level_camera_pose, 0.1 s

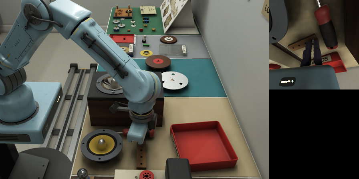R 18 607 568, 1 100 -1, 26 1 96, 7. Base. Camera 641, 0 60 80, 100 1 0
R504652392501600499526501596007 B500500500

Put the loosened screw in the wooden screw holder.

R505652392501600499526500596005
